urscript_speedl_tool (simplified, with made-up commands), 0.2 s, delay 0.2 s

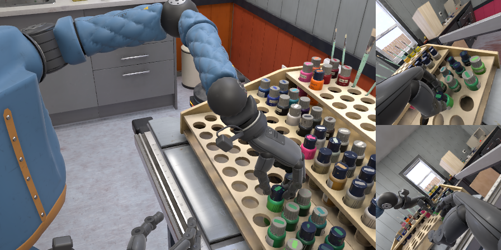R -26 490 445, 39 0 92, 92 -5 -39, 45, tips 17 16 123, 26 78 125, 6 77 125, -15 78 121. L 179 501 543, 5 100 -2, -98 6 19, 18, tips 17 -25 123, 25 -62 124, 6 -58 124, -14 -43 56. Camera 1510, 0 54 84, 100 0 0

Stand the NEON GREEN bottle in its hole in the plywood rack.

right: speedl(in_tool([0.000, 0.000, 0.000, 0.00, 0.00, 0.00]), a=5)
right: rq_move(134)
right: set_thumb([0.000, 0.000, 0.000])
right: set_index([0.000, 0.000, 0.000])
right: set_middle([0.000, 0.000, 0.000])
right: set_ring([0.000, 0.000, 0.000])
left: speedl(in_tool([0.001, 0.019, -0.064, 0.00, 0.00, 0.00]), a=5)
left: rq_move(192)
left: set_thumb([0.000, 0.015, -0.002])
left: set_index([0.003, -0.018, 0.000])
left: set_middle([0.000, -0.027, -0.002])
left: set_ring([0.000, 0.003, 0.008])
